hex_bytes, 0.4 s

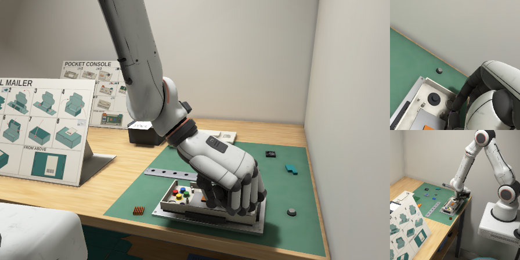R 68 369 466, 9 100 -1, 93 -9 -36, 0, tips 24 53 154, 26 79 156, 9 62 100, -14 57 89, -30 56 80. Base. Camera 1199, -1 36 93, 100 4 0

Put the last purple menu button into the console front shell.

8007ED830800800800FFF800800800800800800800800800800800800800800800800800800
